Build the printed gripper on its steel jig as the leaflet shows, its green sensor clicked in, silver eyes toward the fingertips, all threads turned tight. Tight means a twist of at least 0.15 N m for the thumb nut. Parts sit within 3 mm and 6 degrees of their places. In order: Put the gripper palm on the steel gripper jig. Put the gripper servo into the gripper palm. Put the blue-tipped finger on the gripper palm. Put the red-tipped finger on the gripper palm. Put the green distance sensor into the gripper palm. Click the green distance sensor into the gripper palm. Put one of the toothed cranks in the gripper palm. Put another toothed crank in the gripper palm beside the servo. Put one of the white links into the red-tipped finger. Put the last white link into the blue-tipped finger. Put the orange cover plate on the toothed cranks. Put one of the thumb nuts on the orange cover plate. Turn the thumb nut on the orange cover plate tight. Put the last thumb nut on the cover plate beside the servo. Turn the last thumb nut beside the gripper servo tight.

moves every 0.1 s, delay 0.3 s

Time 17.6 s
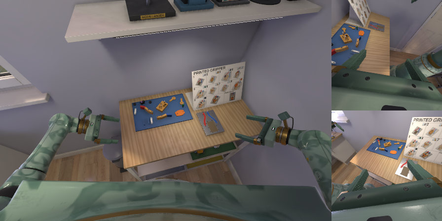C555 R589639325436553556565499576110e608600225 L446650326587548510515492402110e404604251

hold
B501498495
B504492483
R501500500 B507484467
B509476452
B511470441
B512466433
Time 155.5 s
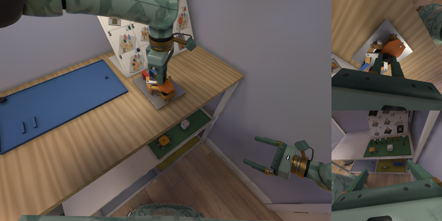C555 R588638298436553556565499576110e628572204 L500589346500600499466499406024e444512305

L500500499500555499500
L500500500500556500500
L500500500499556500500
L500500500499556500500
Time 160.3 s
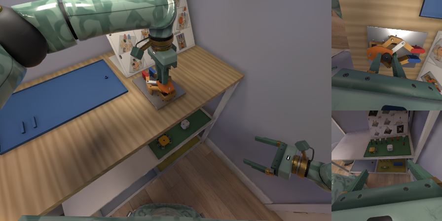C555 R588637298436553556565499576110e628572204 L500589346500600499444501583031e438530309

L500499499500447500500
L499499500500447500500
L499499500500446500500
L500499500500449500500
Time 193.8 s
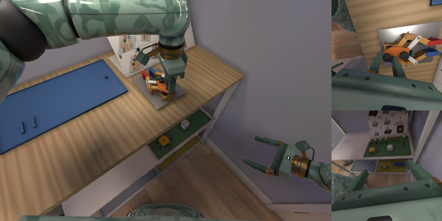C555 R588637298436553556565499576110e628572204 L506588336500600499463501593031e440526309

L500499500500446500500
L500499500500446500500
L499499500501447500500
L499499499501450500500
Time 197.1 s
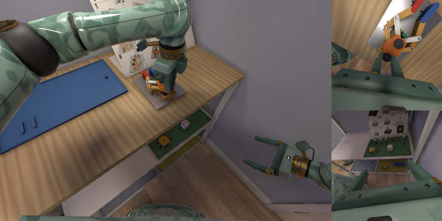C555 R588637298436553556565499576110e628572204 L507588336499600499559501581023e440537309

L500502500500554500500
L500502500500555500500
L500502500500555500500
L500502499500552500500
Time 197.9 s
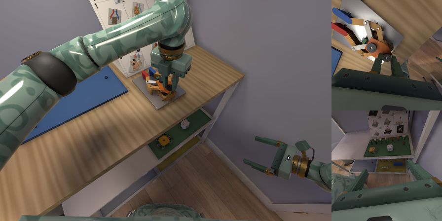C555 R588637298436553556565499576110e628572204 L506588337500600500577500437024e442551308

L500500500499501501510
L500499499499500501507
L500499499500500500500
L500498499
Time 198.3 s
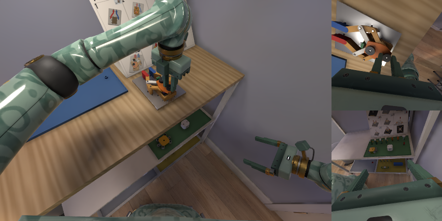C555 R588637298436553556565499576110e628572204 L506588337500600500574500433024e442551308

L500491499
L500482500
L500470500
L499462498502500499540
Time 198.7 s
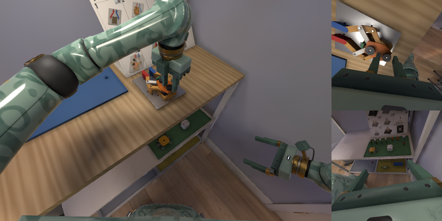C555 R588637298436553556565499576110e628572204 L507588336500600500574500433034e442551308

L498461495508500495500
L495464493514500491500
L494470491518500489500e472502497
L494474490520500488500e473509496
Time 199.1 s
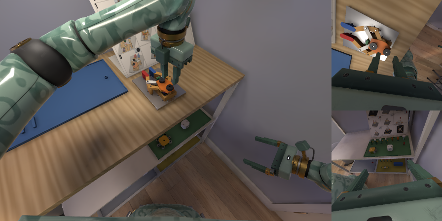C555 R588637298436553556565499576110e628572204 L506575336501600502574501433066e440540309

L494478489520500487500e474514495
L493480489520500487500e476515494
L494482490518500489500e481514495
L495485491515500491500
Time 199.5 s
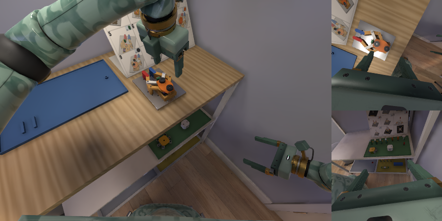C555 R588638298436553556565499576110e628572205 L504564333515596525574506433071e431541308

L497490494511500494500
L498492496507500496500
L499496497503500498500
hold
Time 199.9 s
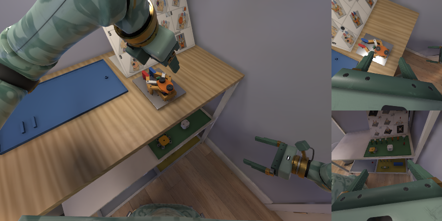C555 R588637298436553556565499576110e628572204 L502556329530582549576511436071e422547306

L500500500
hold
hold
hold
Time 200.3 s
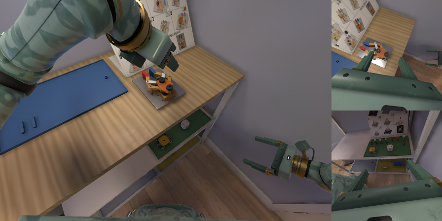C555 R588637298436553556565499576110e628572204 L501554328533577555576512437071e420548306

hold
hold
hold
hold
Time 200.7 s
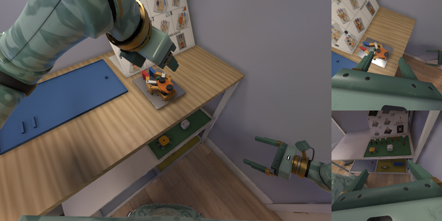C555 R588637298436553556565499576110e628572204 L501554328533577554576512436071e421548306

hold
hold
hold
hold
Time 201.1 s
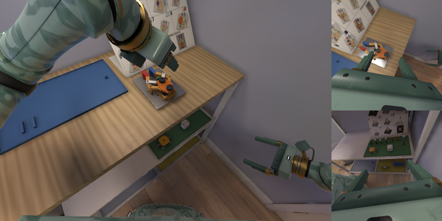C555 R588637298436553556565499576110e628572204 L501554328533577554576512436071e421548306

done
